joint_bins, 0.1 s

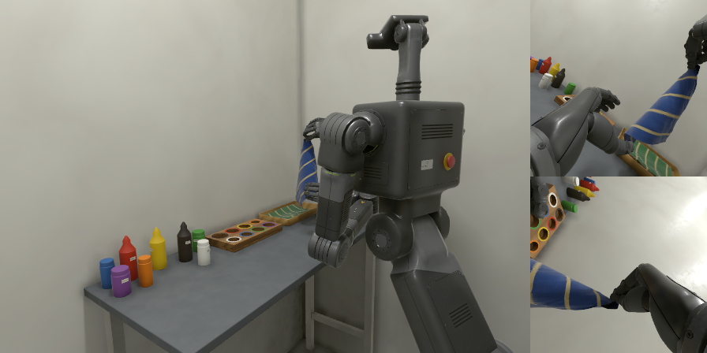R joints 54 39 -40 128 43 -54 -39, 487 -59 392, 93 12 -34, -6 98 17, 0, tips 10 49 122, 22 45 124, 0 53 128, -13 47 122, -28 49 110. L joints 11 1 -70 106 -84 -93 140, 384 -21 191, 96 -21 -17, -26 -90 -34, 78, tips 15 0 124, 21 -93 125, 4 -93 125, -13 -94 122, -28 -94 107. Torso joints 392. Base. Camera -572 827 448, 84 -53 -16, -54 -84 -3

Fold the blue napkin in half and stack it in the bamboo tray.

128 128 128 128 128 128 128 0 128 128 128 128 128 128 128 128 128 128 128 128 128 128 128 128 128 128 128 128 128 128 207 128 128 128 128 128 128 128 128 128 128 128 128 128 128 128 128 128 128 128
